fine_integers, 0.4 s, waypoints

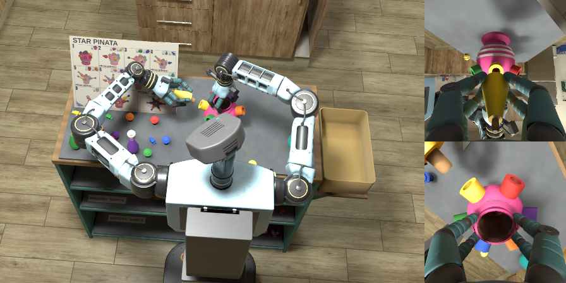R 489 5 1032, 1 1 -100, 75 -66 0, 53, tips 19 -34 131, 19 35 131, -19 35 131, -19 -34 131. L 501 145 1034, -9 -88 -46, 100 -10 0, 25, tips 19 20 130, 19 -21 130, -19 -21 131, -19 22 130. Base. Camera -635 45 2566, 53 -1 -85, 5 -100 4
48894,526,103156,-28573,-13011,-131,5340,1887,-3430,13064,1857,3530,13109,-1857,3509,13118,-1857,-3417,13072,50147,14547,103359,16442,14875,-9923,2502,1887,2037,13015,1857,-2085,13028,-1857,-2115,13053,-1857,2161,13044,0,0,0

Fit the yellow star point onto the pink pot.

48772,395,102436,-28593,-12987,-17,3852,1841,-2223,12810,1857,1444,12645,-1857,1416,12725,-1857,-1524,12707,50148,12180,101914,16393,14843,-9993,1046,1860,1003,12690,1857,-374,12407,-1857,-412,12453,-1857,389,12409,-5,-2,0
